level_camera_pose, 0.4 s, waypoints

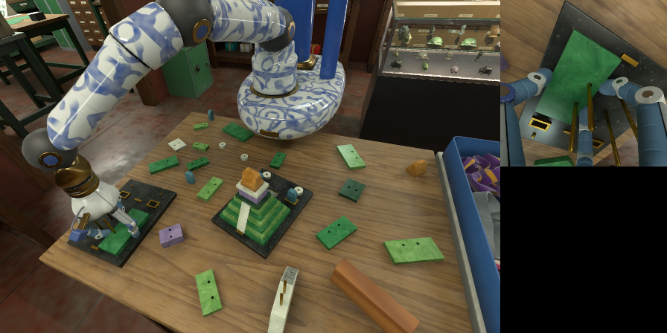R -358 487 321, 1 100 1, -93 0 37, 53, tips 0 -49 147, 22 17 144, -22 16 145. Base. Camera 1318, -5 69 72, 100 7 0
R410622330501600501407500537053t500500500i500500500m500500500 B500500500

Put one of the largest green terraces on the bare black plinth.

R410622330501600501407500537059t500498500i502501500m497502500
